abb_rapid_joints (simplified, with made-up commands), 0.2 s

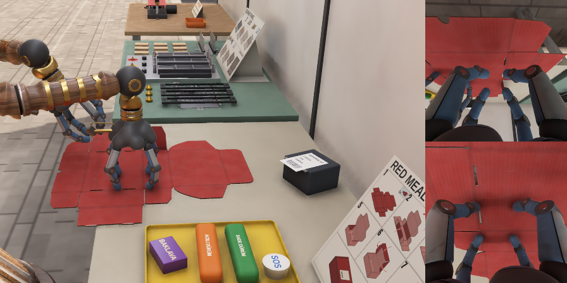R joints -12 6 -6 87 1 -94 -27, 563 -91 21, 0 0 -100, 71 70 0, 103, tips 0 -62 179, 63 0 179, 1 61 179, -61 -1 178. L joints -40 -25 3 120 -19 -71 -5, 441 91 91, 52 0 -86, -61 71 -36, 50, tips 0 35 179, 34 0 179, 0 -34 179, -34 0 179. Torso joints 563. Base. Camera 583 -1379 705, 14 90 -41, 99 -14 3
T_ROB_R: MoveAbsJ [-11.7,6.2,-6.1,87.4,0.8,-93.6,-26.9], v10, fine, tool0;
T_ROB_R: g_MoveTo 103.3;
T_ROB_R: Set_thumb [0.0,-61.7,178.9];
T_ROB_R: Set_index [63.0,-0.2,178.9];
T_ROB_R: Set_middle [1.2,61.2,178.6];
T_ROB_R: Set_ring [-60.9,-1.2,178.3];
T_ROB_L: MoveAbsJ [-40.1,-25.4,2.8,120.4,-18.6,-70.6,-4.9], v10, fine, tool0;
T_ROB_L: g_MoveTo 49.7;
T_ROB_L: Set_thumb [0.0,34.9,178.8];
T_ROB_L: Set_index [34.2,0.4,179.0];
T_ROB_L: Set_middle [0.0,-34.4,178.8];
T_ROB_L: Set_ring [-34.4,0.0,178.7];
Set_torso [562.9];
Set_base [0.0,0.0,0.0];

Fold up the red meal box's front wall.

T_ROB_R: MoveAbsJ [-11.7,6.5,-6.1,85.4,0.6,-91.9,-26.9], v40, fine, tool0;
T_ROB_R: g_MoveTo 104.2;
T_ROB_R: Set_thumb [0.0,-61.4,179.0];
T_ROB_R: Set_index [62.8,0.6,179.3];
T_ROB_R: Set_middle [0.2,62.0,179.1];
T_ROB_R: Set_ring [-62.2,0.0,179.4];
T_ROB_L: MoveAbsJ [-39.8,-32.1,-6.8,118.3,-34.7,-60.8,10.0], v400, fine, tool0;
T_ROB_L: g_MoveTo 49.6;
T_ROB_L: Set_thumb [0.0,35.1,178.8];
T_ROB_L: Set_index [34.3,0.4,178.9];
T_ROB_L: Set_middle [0.0,-34.5,178.7];
T_ROB_L: Set_ring [-34.5,0.0,178.6];
Set_base [-0.2,0.0,0.0];
